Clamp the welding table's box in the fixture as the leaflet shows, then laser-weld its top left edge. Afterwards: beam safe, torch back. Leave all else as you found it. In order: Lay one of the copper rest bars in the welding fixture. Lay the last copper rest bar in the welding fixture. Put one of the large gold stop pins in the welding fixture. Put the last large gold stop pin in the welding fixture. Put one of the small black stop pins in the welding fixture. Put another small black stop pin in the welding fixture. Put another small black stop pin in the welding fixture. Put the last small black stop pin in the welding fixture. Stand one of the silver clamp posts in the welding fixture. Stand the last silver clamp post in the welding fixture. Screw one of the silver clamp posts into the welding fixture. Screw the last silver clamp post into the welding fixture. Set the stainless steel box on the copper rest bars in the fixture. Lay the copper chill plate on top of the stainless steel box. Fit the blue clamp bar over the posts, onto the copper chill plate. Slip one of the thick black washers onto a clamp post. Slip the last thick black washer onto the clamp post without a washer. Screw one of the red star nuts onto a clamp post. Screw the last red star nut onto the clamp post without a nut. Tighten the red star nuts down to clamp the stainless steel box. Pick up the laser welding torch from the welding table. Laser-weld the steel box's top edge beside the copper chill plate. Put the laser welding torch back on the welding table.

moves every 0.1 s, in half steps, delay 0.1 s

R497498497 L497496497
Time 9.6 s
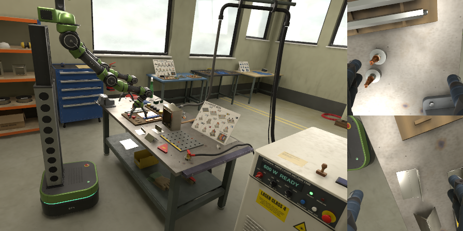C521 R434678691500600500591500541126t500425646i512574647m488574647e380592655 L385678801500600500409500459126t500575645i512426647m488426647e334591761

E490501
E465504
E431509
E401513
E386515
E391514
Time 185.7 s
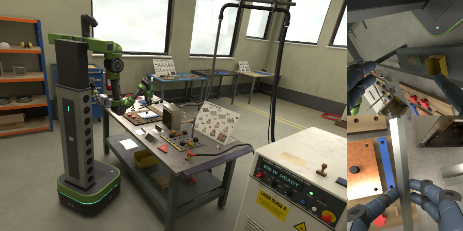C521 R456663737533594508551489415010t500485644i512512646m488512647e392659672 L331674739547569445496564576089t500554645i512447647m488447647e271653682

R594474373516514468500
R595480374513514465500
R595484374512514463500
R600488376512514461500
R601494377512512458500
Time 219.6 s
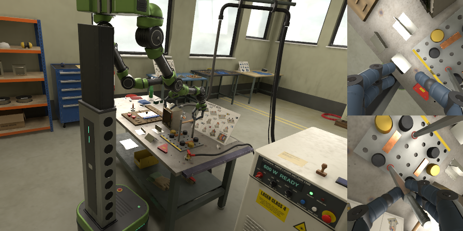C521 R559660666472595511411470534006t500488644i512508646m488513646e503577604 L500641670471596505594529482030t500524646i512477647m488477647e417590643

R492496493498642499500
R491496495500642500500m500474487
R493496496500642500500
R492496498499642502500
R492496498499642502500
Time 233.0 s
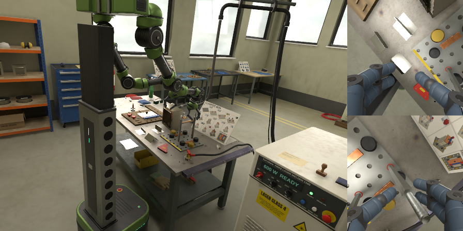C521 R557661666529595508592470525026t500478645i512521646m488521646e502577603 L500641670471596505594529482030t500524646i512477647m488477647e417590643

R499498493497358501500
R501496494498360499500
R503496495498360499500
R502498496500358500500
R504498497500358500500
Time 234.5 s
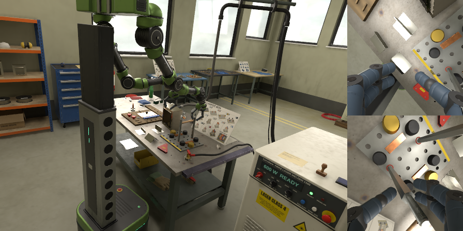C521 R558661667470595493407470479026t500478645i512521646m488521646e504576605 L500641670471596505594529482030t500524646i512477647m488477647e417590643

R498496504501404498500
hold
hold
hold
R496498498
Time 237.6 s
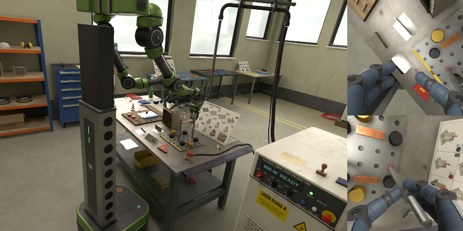C521 R557662667522596519572471563004t500488643i512506645m488512646e503576604 L500641670471596505594529482030t500524646i512477647m488477647e417590643

R495494502502642501500
R497494501502642501500
R497494501502642501500
R499494502502644501500
R500494500502644501500
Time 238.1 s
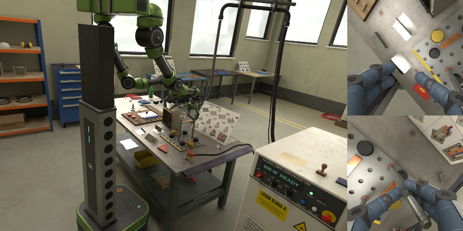C521 R557662668528596491591471471004t500488643i512506645m488511646e503576605 L500641670471596505594529482030t500524646i512477647m488477647e417590643

R500494500502644501500
R501496498503644499500
R502496496501644498500
R502496496501642498500
R503496495501642498500i500480489
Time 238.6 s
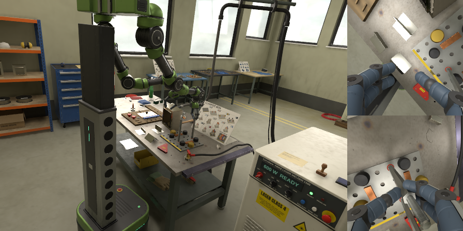C521 R558662668506595471522470407004t500487644i512505645m488510646e504575605 L500641670471596505594529482030t500524646i512477647m488477647e417590643

R503496495501642498500
R500496496501618498500
R499496497501574498500
hold
hold
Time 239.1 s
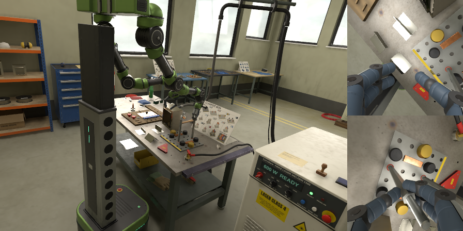C521 R558662668485596475454470416004t500487644i512505645m488510646e504575605 L500641669471596505594529481030t500524646i512477647m488477647e417590643

hold
Ri500482490m500476487
Rt500522489i500486493m500481491
Rt500508497i500495498m500493497
Rt500499500i500501500m500501500
R495496497501496498500t500498500i500502500m500502500
Rt500498500i500503500m500503500
R496496500501488498500t500497500i500504500m500504500
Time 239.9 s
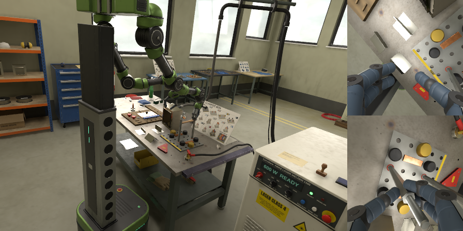C521 R558661667485596475454471416009t500483644i512506645m488512646e503576604 L500641669471596505594529482030t500524646i512477647m488477647e417590643

R495498502500476500500t500493501i500514501m500509500
R495498502500440500500t500492501i500516501m500507500
R493498501500404500500t500495501i500515501
R491496500501376498500t500501500i500505500
R491498500501364498500i500499500
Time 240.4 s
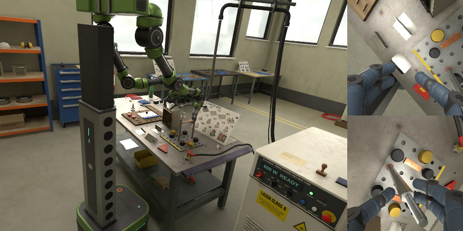C521 R558661667496595471488470405029t500475645i512523646m488520646e503576605 L500641670471596505594529482030t500524646i512477647m488477647e417590643

R490498497503362499500t500502500
R492498498502360501500
R491498495500362500500
R494498494500362500500
R493498492500362500500
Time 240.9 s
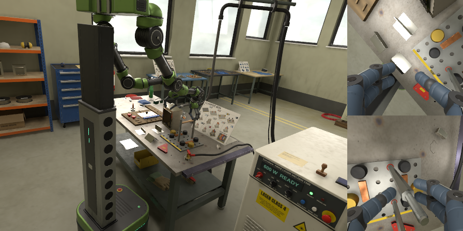C521 R557661667523596481573470439026t500478645i512521646m488521646e503577604 L500641670471596505594529482030t500524646i512477647m488477647e417590643

R495498493499360502500
R496498491499360502500
R498496492499362502500
R498496492500362500500
R499498493500362500500
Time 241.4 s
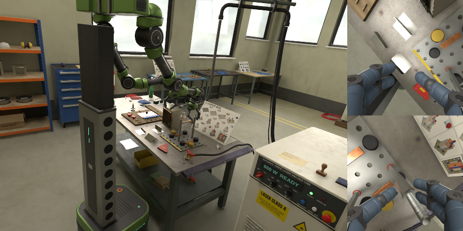C521 R557661666528596510591471530026t500478645i512521646m488521646e503577604 L500641670471596505594529482030t500524646i512477647m488477647e417590643

R501498494498362499500
R503498495498362499500
R502496496498362499500
R502498496498368499500
R499498497498406499500
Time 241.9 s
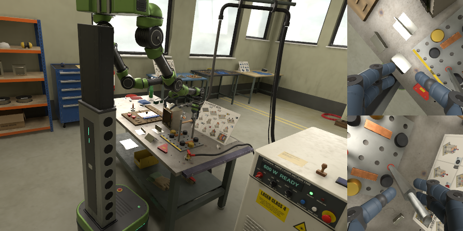C521 R558661666507595529524470592026t500478645i512521646m488521646e503576604 L500641670471596505594529482030t500524646i512477647m488477647e417590643

R497498496498448499500
hold
hold
hold
hold
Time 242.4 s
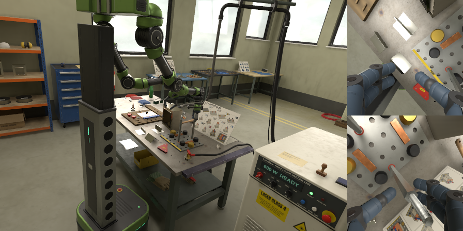C521 R558661666498596529493471595026t500478645i512521646m488521646e503576604 L500641670471596505594529482030t500524646i512477647m488477647e417590643

R498498499500502500500t500504500i500496500m500496500
hold
R498498499500504500500t500504500i500496500m500496500
Rt500504500i500496500m500496500
R496496500t500504500i500496500m500496500
R496496500500504500500t500504500i500496500m500501500
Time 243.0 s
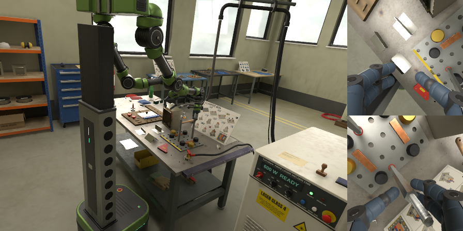C521 R558662666498596529495471596015t500484645i512516646m488516647e503576604 L500641670471596505594529482030t500524646i512477647m488477647e417590643

R496496498500510500500t500504500i500495500m500501500
R496498498500524500500t500499500i500501500m500499500
R494498499503558499500t500510496i500492497m500490497
R491498500500596500500t500520490i500484493m500482493
R490498501500624500500t500523488i500482492m500481492
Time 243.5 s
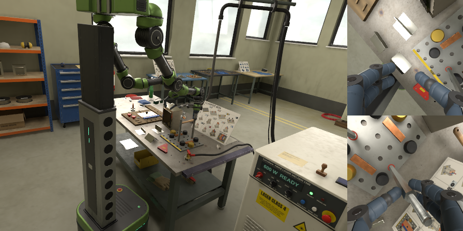C521 R557662666507595529522470593008t500488644i512512646m488514646e503577604 L500641670471596505594529482030t500524646i512477647m488477647e417590643

R492496502500636500500m500481492
R492496502500640500500t500522487i500482491m500481491
R494496503500640500500t500525485i500480489m500479489
R495496504502640501500t500526484i500479489m500478489
R497496505502640501500t500525485
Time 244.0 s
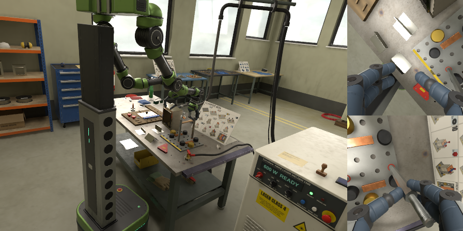C521 R556662667528596509590471533004t500490643i512511645m488512645e503576604 L500641670471596505594529482030t500524646i512477647m488477647e417590643

R500496504502642501500
R503496504502642501500
R504496502502642501500
R504496502501640498500
R504496500501640498500
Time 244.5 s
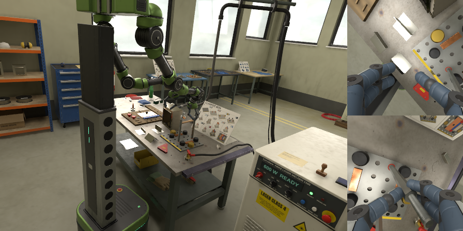C521 R557662668522596481575471440004t500490643i512511645m488511645e503575605 L500641670471596505594529482030t500524646i512477647m488477647e417590643

R505496498501640498500
R505496496501642498500
R506496494501634498500
R503496495501596498500
hold
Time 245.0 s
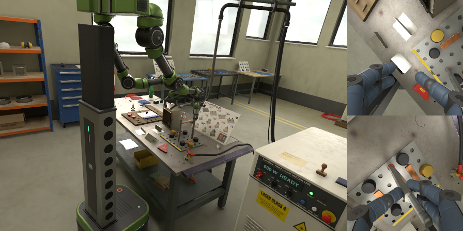C521 R558662668497596471494471405004t500489643i512510645m488511645e504575605 L500641670471596505594529482030t500524646i512477647m488477647e417590643

hold
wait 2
Rt500520490i500485493m500484493
Rt500507497i500495498m500494498
Rt500499500i500501500m500501500
Rt500498500i500502500m500502500
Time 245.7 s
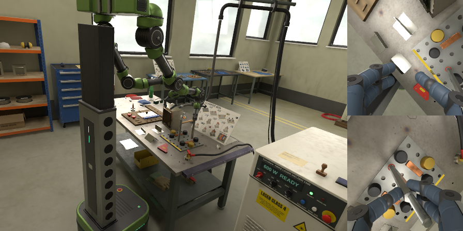C521 R558662668496596472487471405007t500487644i512511645m488512646e504575605 L500641670471596505594529482030t500524646i512477647m488477647e417590643

Rt500498500i500504500m500503500
Rt500497500i500504500m500504500
Rt500492500i500510500m500510500
R497498496500500500500t500490501i500511501
Ri500507501m500506501
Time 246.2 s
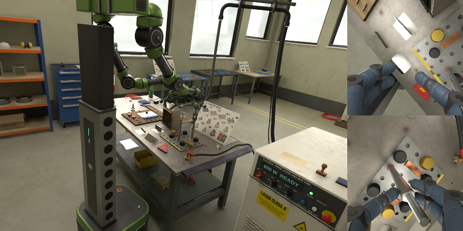C521 R558662668496596471487471405025t500479644i512521646m488520646e504575605 L500641669471596505594529482030t500524646i512477647m488477647e417590643

Rt500497501
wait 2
R498492499
R498464499
R499430497
R505394491
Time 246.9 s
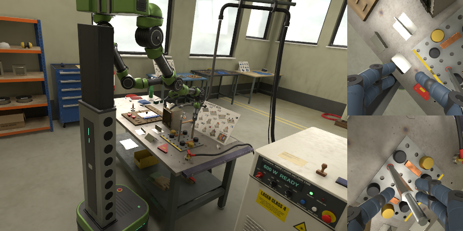C521 R558659668496596471487471405031t500476645i512523646m488523647e502577603 L500641670471596505594529482030t500524646i512477647m488477647e417590643

R518380480 L503496495
R547392455 L529490472
R579418431497500501500 L561484447
R601442412 L592480423
R612452404 L606480410
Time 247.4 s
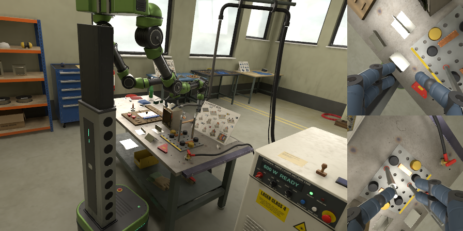C521 R567638660496596471487471405030t500476645i512523646m488523647e506578598 L506640665471596505594529482030t500524646i512477647m488477647e424587642

R612456400 L607482404
R609454400498502499500 L597486407
R598454405 L572504428
R586458415501500498500 L543522451
R555470441 L517526477
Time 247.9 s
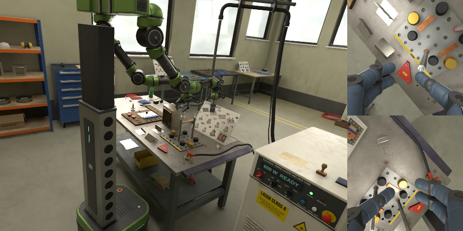C521 R590629640495596471487471405030t500476645i512523646m488523647e518573592 L527638647470595506594530482030t500524646i512477647m488477647e441576637

L503516490
L498504499
hold
hold
hold
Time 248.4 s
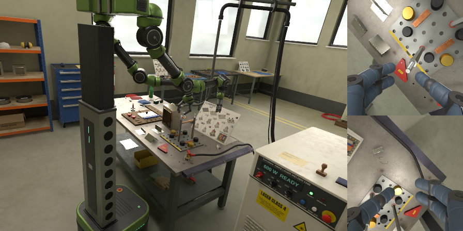C521 R595627635496596472487471405030t500476645i512523646m488523647e520572591 L528641645471596505594529482030t500524646i512477647m488477647e441576637

L500510500501488498500t500499500i500501500m500502500
L502522501501480498500
L501540503500480500500
L499550502500488500500t500499500i500501500
L496556503
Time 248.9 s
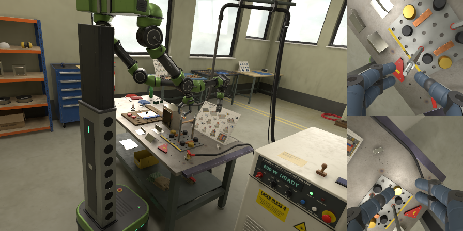C521 R595627634496596472487471405030t500476645i512523646m488523647e520572591 L529646645471596503595529490028t500523646i512478647m488478647e443574637

L496558500
L496558500
L496556498
L496540500
hold
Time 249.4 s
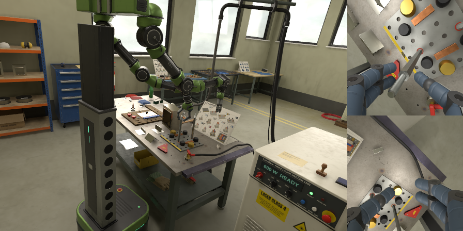C521 R595627634496596471487471405030t500476645i512523646m488523647e520572591 L529658645470595503595530491027t500523646i512478647m488479647e447570637

hold
hold
hold
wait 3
L494496499
hold
